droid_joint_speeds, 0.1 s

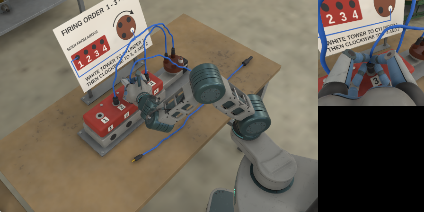R joints 43 -68 34 112 64 0 -168, 674 -218 180, 59 -72 -37, -68 -21 -70, 20, tips 0 -15 153, 10 0 151, 0 24 157, -26 0 158. Torso joints 573. Base. Camera 273 655 1214, 19 -59 -78, -96 -28 -2

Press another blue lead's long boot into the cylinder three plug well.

[-0.03, 0.04, 0.17, -0.01, 0.06, -0.08, 0.08, 0.98, 0.000, 0.000, 0.000, 0.000, 0.000, 0.000, 0.000, 0.000, 0.000, 0.000, 0.000, 0.000, 0.000, 0.000, 0.000, 0.00]
